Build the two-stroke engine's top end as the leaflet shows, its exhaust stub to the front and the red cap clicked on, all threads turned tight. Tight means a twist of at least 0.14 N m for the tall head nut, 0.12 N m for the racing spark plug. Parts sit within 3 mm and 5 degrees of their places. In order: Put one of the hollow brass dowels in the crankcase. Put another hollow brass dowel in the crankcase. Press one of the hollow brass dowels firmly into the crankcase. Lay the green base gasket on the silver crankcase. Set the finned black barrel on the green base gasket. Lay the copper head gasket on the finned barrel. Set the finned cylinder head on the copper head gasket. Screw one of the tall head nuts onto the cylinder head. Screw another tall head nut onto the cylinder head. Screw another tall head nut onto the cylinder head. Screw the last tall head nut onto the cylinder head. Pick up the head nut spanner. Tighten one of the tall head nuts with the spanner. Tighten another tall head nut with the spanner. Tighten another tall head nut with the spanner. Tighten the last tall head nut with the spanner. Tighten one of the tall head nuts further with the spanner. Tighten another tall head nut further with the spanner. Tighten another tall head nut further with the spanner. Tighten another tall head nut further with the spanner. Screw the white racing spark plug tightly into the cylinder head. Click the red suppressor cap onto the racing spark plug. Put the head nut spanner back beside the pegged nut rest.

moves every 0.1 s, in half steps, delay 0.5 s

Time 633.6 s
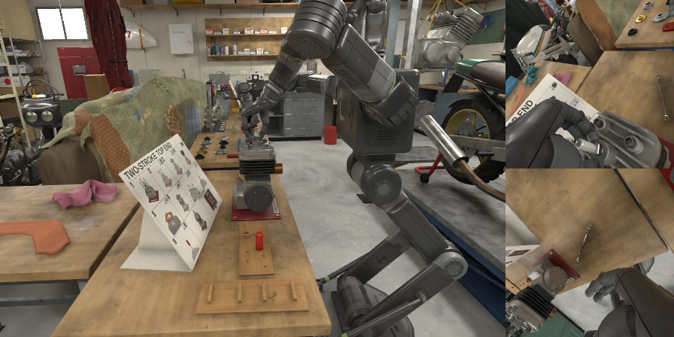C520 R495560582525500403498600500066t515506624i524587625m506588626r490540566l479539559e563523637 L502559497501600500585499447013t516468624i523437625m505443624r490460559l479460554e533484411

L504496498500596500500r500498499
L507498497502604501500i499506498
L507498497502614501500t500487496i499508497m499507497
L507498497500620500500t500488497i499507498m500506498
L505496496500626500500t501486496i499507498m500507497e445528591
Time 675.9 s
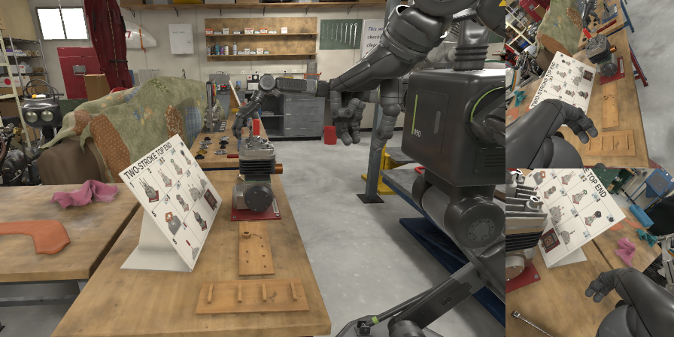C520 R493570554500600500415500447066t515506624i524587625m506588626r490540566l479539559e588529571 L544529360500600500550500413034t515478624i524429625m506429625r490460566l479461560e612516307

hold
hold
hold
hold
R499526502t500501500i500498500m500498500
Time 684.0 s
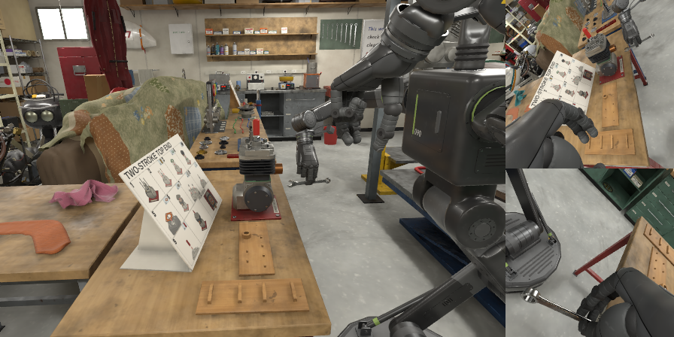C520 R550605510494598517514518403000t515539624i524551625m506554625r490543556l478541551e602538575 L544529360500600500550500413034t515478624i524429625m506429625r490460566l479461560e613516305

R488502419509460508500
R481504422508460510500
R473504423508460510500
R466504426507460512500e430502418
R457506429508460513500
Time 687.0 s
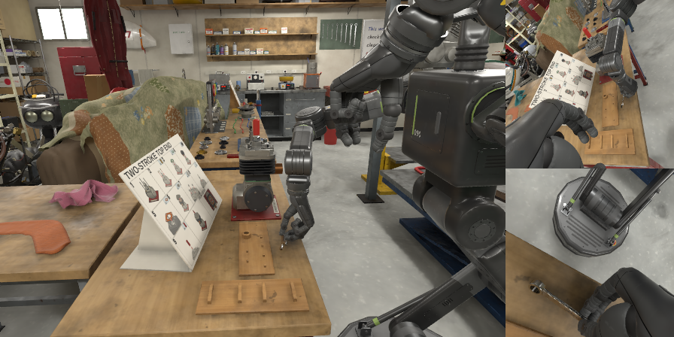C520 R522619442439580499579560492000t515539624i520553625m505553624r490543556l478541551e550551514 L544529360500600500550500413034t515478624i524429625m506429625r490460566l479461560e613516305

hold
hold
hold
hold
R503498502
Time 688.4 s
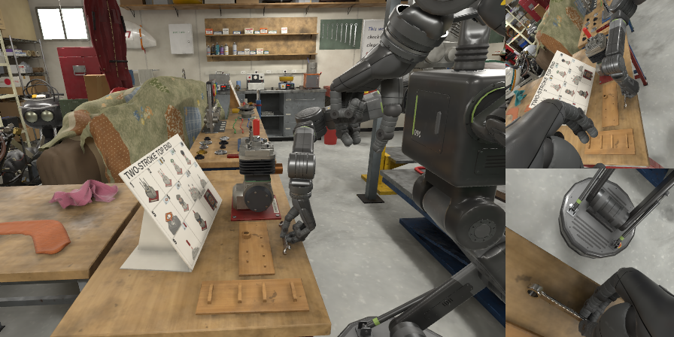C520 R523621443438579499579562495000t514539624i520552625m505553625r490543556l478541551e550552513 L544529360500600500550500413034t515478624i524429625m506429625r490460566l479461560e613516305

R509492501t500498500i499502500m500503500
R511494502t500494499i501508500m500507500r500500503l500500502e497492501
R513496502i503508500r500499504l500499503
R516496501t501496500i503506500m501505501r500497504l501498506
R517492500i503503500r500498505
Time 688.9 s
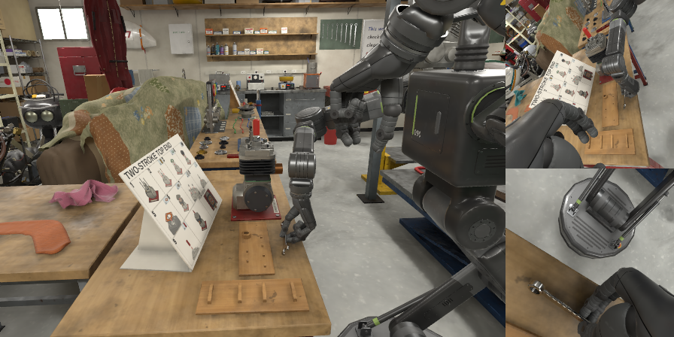C520 R523621443438579499579562495003t514536625i520554625m505555625r490543556l478541551e550552514 L544529360500600500550500413034t515478624i524429625m506429625r490460566l479461560e613516305

R523474501t501496500i502504500m501504500r500499505l500500503
R530454501498502499500t500498500i501502500m500503500r500501503l500500502
R538438512499508494500t500495500i500505500m500506500r500500502l500500502
R542430524500518490500i500504500r500500502
R547424537501528484500
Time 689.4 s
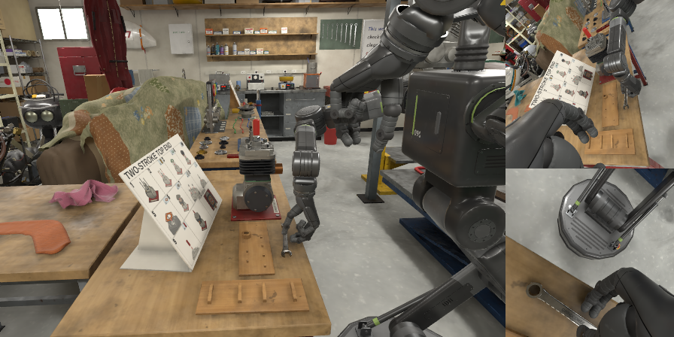C520 R526619443438579499579562495016t514531624i522563625m505562625r490541560l478540555e550551514 L544529360500600500550500413034t515478624i524429625m506429625r490460566l479461560e613516305

R550422547502534479500
R554422552500538478500
R553424553499538477500
R545434548498534482500
R534450535499526484500e511474537
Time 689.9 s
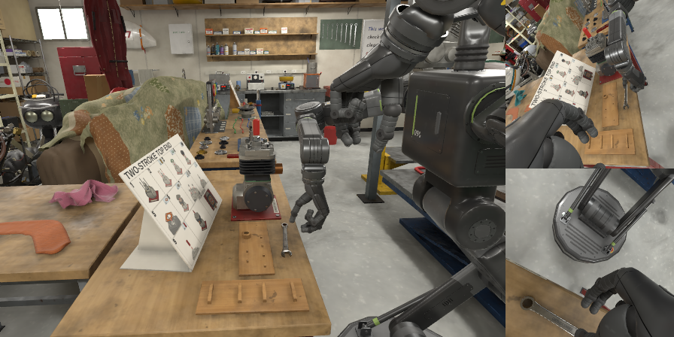C520 R533609444441580501580559491028t515526624i523568625m506569625r490540565l478540559e550547517 L544529360500600500550500413034t515478624i524429625m506429625r490460566l479461560e613516305

R520472521e506482519
R509488508501506496500
hold
hold
hold
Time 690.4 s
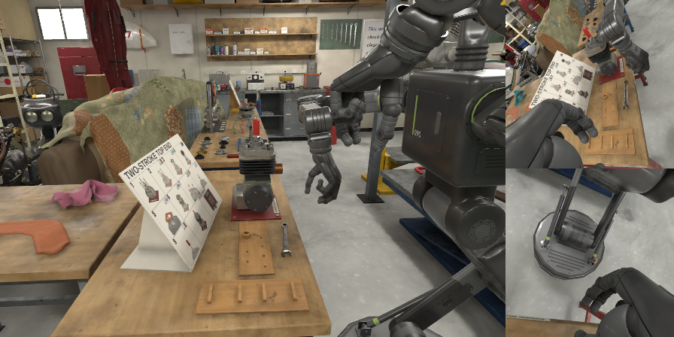C520 R546592456457589516583546467030t515525624i523569625m506570625r490540566l478540559e552541529 L544529360500600500549500413034t515478624i524429625m506429625r490460566l479461560e613516305

hold
hold
hold
hold
hold
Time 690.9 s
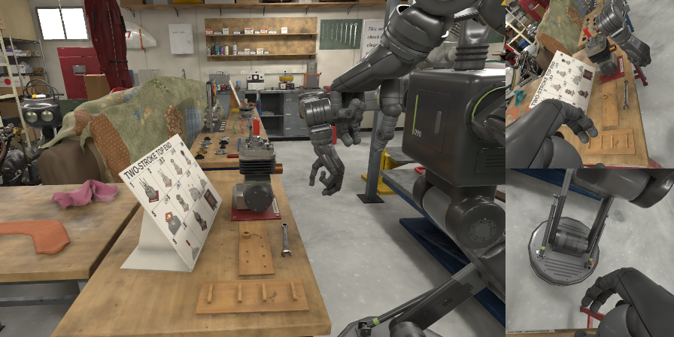C520 R548589458462591518582542461030t515525624i523569625m506570625r490540566l478540559e553538532 L544529360500600500550500413034t515478624i524429625m506429625r490460566l479461560e613516305

hold
hold
hold
hold
hold
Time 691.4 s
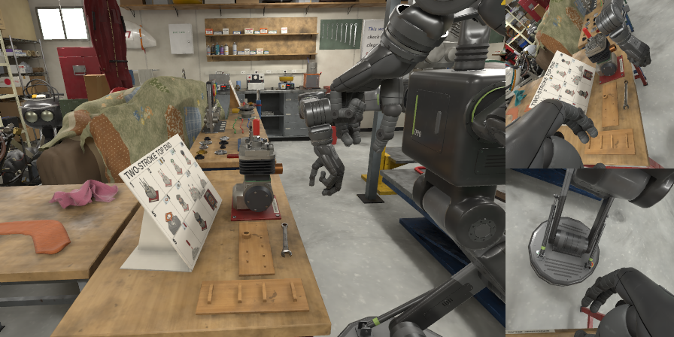C520 R548589458462591518582542461030t515525624i523569625m506570625r490540566l478540559e553538532 L544529360500600500549500413034t515478624i524429625m506429625r490460566l479461560e613516305

hold
hold
hold
hold
hold
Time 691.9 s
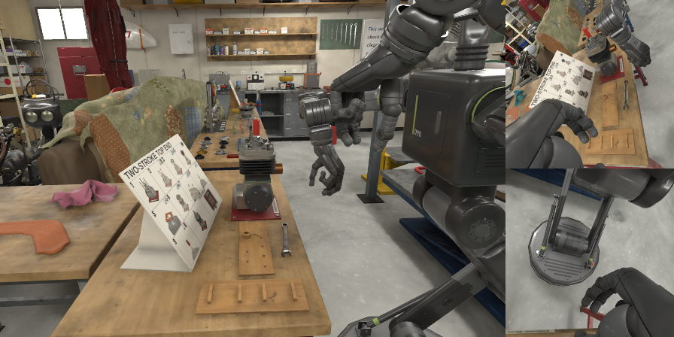C520 R548589458462591518582542461030t515525624i523569625m506570625r490540566l478540559e553538532 L544529360500600500549500413034t515478624i524429625m506429625r490460566l479461560e613516305

done
